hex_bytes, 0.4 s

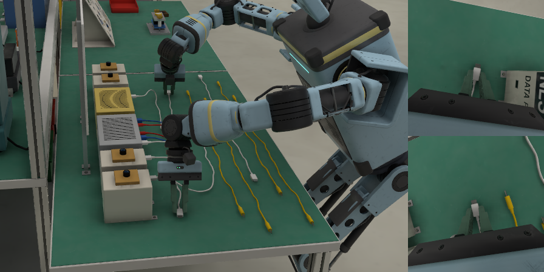R -93 852 2057, -4 91 42, 100 0 9, 15. L -23 852 1272, 5 90 -43, -99 0 -10, 15. Base. Camera 868, 2 45 89, 100 -5 0

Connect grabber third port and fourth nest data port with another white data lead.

91C7216029178005AEFFF71084451A71E7FF9DCFFF800800800
